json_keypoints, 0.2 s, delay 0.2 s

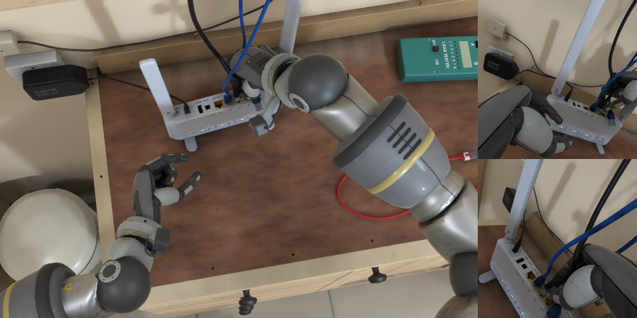R 716 -175 107, -1 15 -99, 88 46 7, 0, tips 11 33 104, 13 48 106, 5 38 52, -9 36 47, -18 35 43. L 612 -79 94, 40 -81 -42, -89 -45 0, 10, tips 12 -24 105, 13 -55 106, 5 -36 62, -8 -34 55, -18 -32 50. Camera 366 -114 916, 29 -5 -96, -17 -99 0
{"right": {"points": [716.9, -193.2, 225.4, 707.4, -179.8, 106.1, 725.1, -170.5, 107.4], "thumb": [11.4, 32.7, 104.0], "index": [13.3, 48.1, 105.7], "middle": [5.4, 37.8, 52.3], "ring": [-9.0, 35.9, 46.8], "little": [-18.5, 35.1, 42.9]}, "left": {"points": [563.7, 18.2, 144.5, 599.0, -85.6, 93.6, 625.6, -72.4, 93.6], "thumb": [12.4, -23.5, 104.8], "index": [12.7, -55.2, 105.7], "middle": [5.2, -36.5, 62.1], "ring": [-8.0, -34.1, 55.4], "little": [-17.7, -32.4, 50.4]}}

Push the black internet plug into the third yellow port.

{"right": {"points": [717.7, -192.7, 221.6, 707.1, -179.8, 102.4, 724.8, -170.5, 103.5], "thumb": [18.0, 65.7, 85.1], "index": [21.5, 13.0, 83.7], "middle": [5.3, 37.2, 52.8], "ring": [-8.7, 35.8, 46.9], "little": [-17.9, 34.4, 43.1]}, "left": {"points": [564.3, 18.0, 143.9, 599.6, -85.9, 93.0, 626.2, -72.6, 92.9], "thumb": [12.5, -23.7, 104.8], "index": [12.6, -55.8, 105.3], "middle": [5.5, -36.7, 62.1], "little": [-17.5, -32.4, 50.5]}}
